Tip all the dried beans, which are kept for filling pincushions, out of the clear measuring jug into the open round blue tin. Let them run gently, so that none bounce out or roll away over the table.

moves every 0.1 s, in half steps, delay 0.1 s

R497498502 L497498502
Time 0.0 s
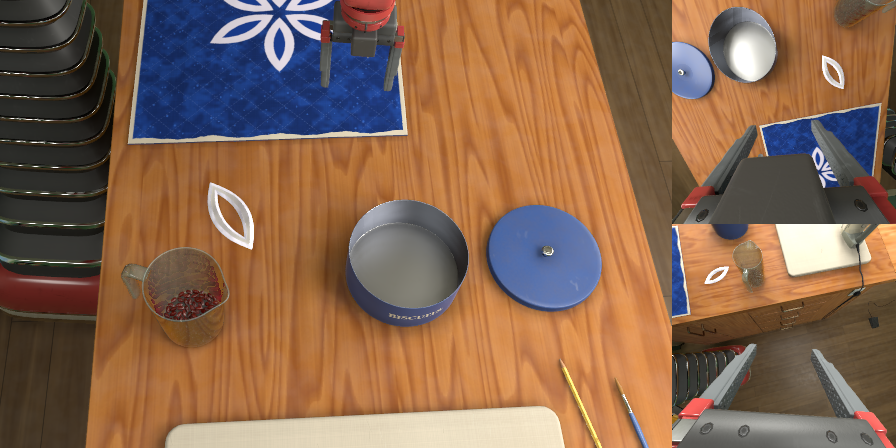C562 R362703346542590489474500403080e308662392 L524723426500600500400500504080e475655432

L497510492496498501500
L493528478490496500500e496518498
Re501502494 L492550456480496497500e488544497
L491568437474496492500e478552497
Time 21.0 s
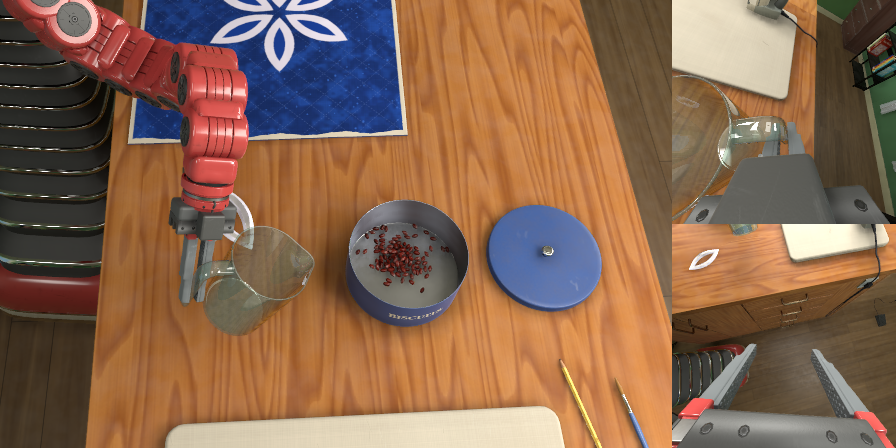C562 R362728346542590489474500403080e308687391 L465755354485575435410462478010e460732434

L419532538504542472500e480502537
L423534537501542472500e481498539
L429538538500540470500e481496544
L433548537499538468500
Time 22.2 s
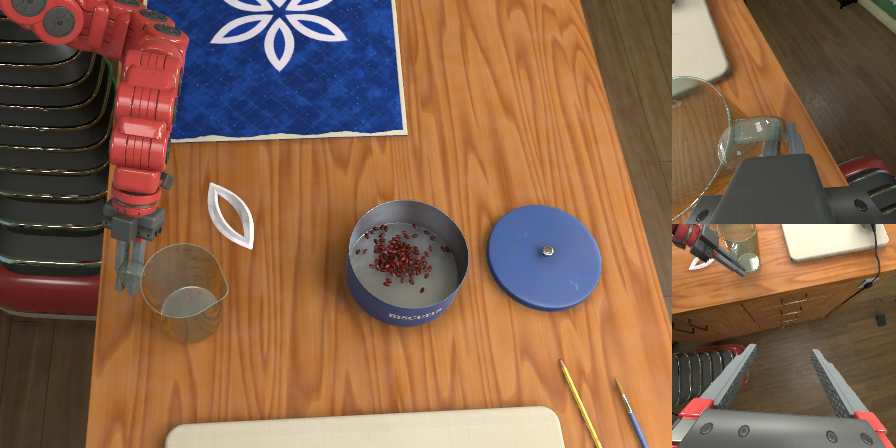C562 R362728346542590489474500403080e309687391 L438781367484581443405503530010e448742453

L500504503499500498500
L500500503
hold
hold
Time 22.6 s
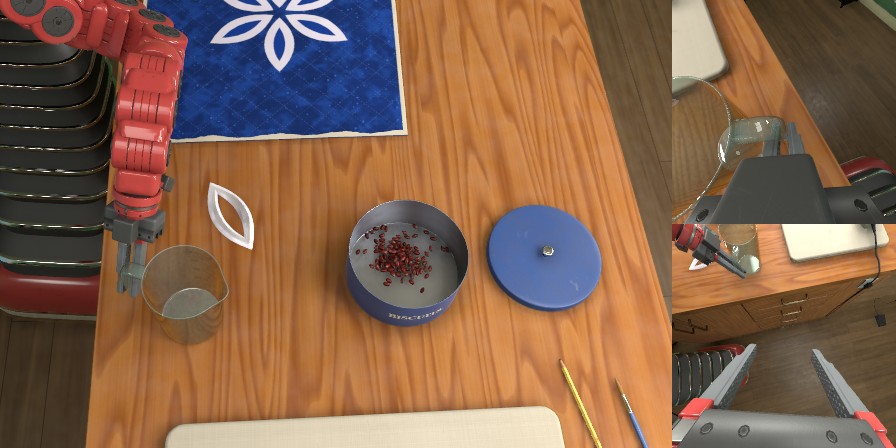C562 R362728346542590489474500403080e309687391 L438783367485581443405503530010e447743454

hold
hold
L500498500
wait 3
L500498503500500500520
hold
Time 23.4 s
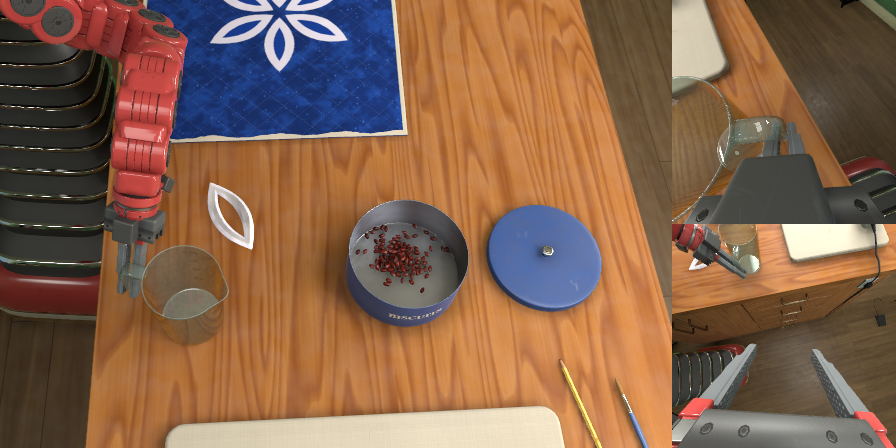C562 R362728346542590489474500403080e309687391 L438783367485581443405504530010e447743454

hold
L498498501
L498498501
hold
L500494503
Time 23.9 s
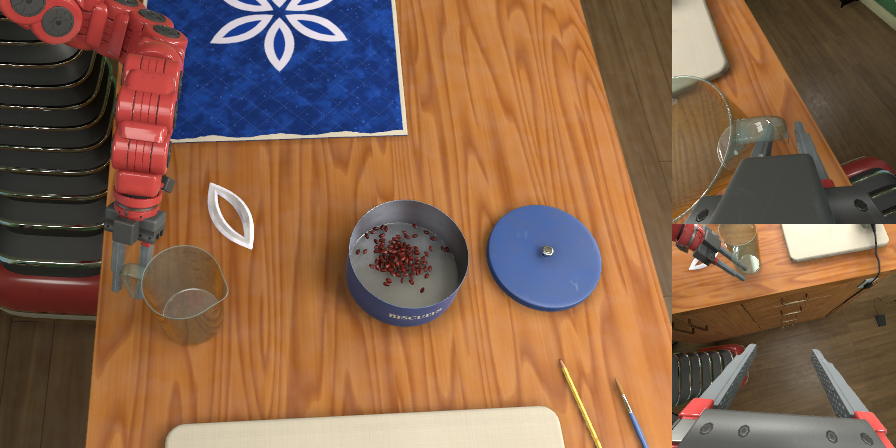C562 R362728346542590489474500403080e309687391 L438783367485581443405503530030e447743454

L502480513
L505462526
L509440543
L511424552500500500540
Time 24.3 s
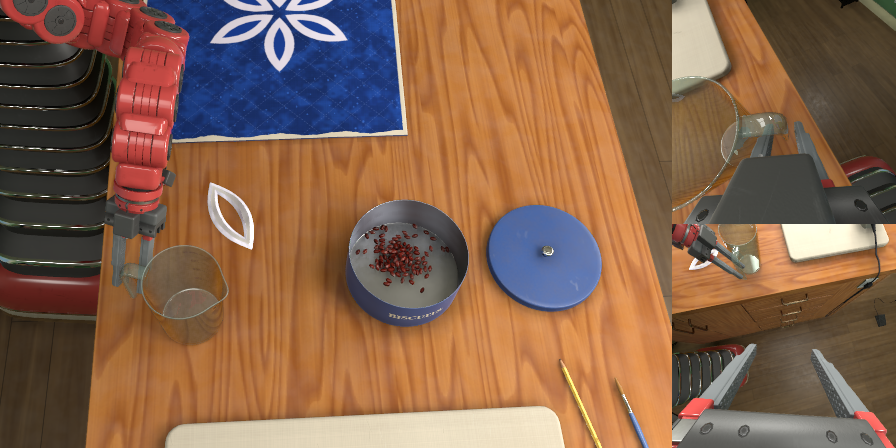C562 R362728346542590489474500403080e309687391 L439780370485581443405504530030e448742455

L515408556500502500540e536442535
L514402559500502500540e543422541
L513402558501502502540e543412545
L512408553501500502531
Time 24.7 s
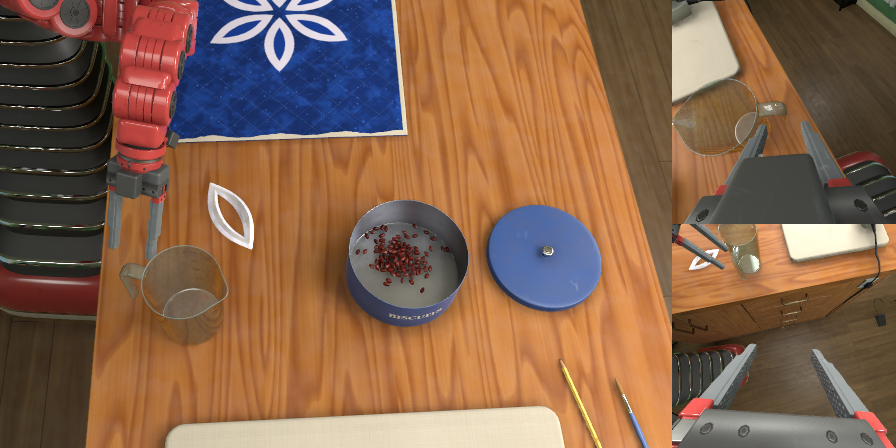C562 R362728346542590489474500403080e309687391 L441765379485581443405504530056e453733462

L508422544501500502500
L505436534e522452516
L501460522e513466508
Le506480505
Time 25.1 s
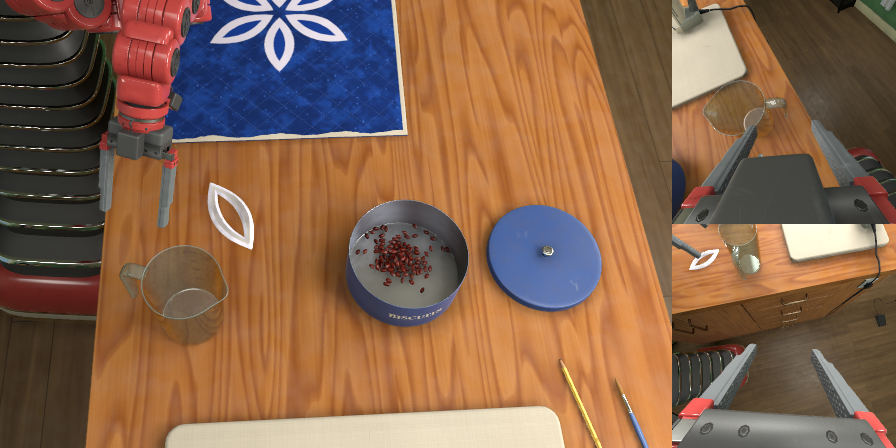C562 R362728346542590489474500403080e309688391 L443752386485581443405504530080e459722467

hold
hold
hold
hold
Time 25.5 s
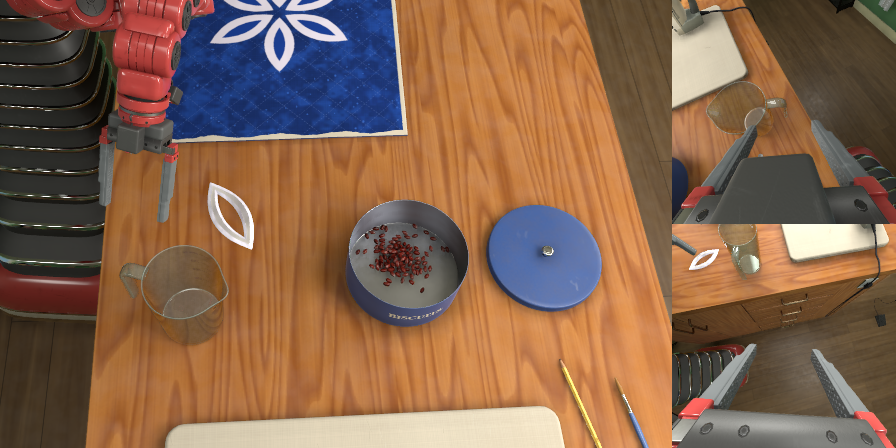C562 R362728346542590489474500403080e309688391 L443751386485581443405503530080e460719468

hold
hold
hold
hold
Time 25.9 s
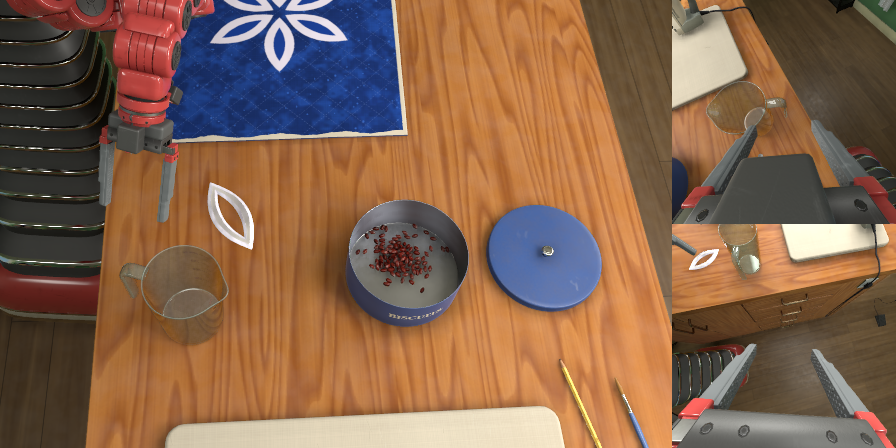C562 R362728346542590489474500403080e309688391 L443751386485581443405503530080e460719468

hold
hold
hold
hold
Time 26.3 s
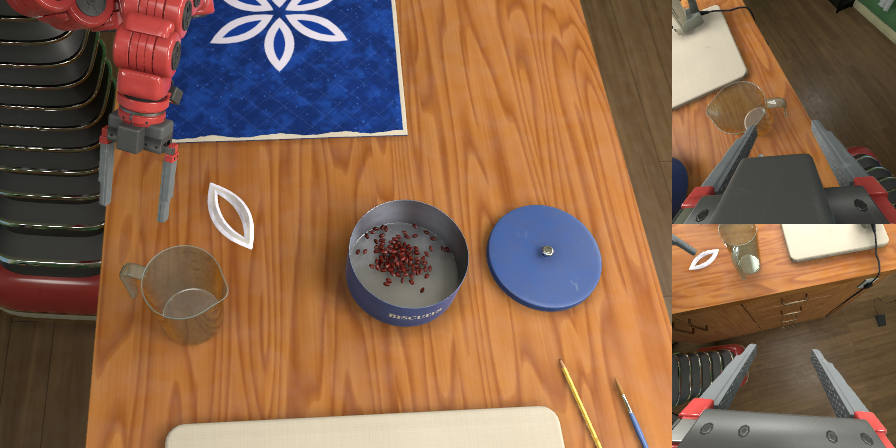C562 R362728346542590489474500403080e309688391 L443751386485581443405503530080e460719468

done
